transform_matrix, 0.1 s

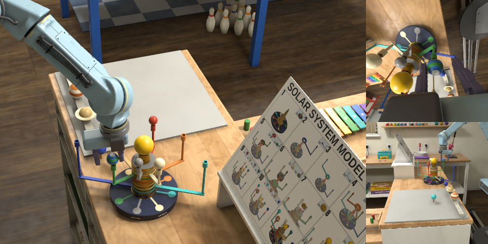R 507 -186 188, 7 0 -100, -98 16 -7, 46. Base. Camera 239 -1226 1236, 29 70 -66, 94 -35 4
matrix: -0.160 -0.985 0.067 0.507 -0.987 0.160 -0.003 -0.186 -0.008 -0.067 -0.998 0.188; gripper: 0.046
base: 0.000 0.000 0.000

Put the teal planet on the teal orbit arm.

matrix: -0.160 -0.985 0.068 0.510 -0.987 0.160 -0.003 -0.186 -0.008 -0.067 -0.998 0.193
